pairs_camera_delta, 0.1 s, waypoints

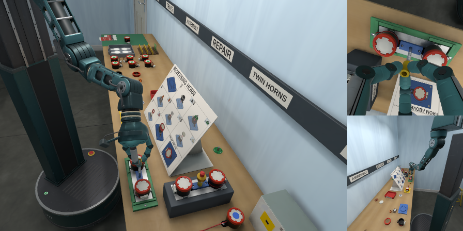R -116 151 726, 7 84 54, -4 -54 84, 10, tips 0 -13 152, 12 7 152, -12 7 152. Base. Camera 685, 8 -79 -60

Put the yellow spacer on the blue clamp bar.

position x=+0 y=+3 z=+2 rotation rx=-0.2 ry=-0.1 rz=-0.6 grip=-10 thumb thumb_x=-1 thumb_y=+9 thumb_z=-4 index index_x=-13 index_y=-4 index_z=-7 middle middle_x=+14 middle_y=-8 middle_z=-8 | base forward=+0 left=+0 turn_left=+0.0
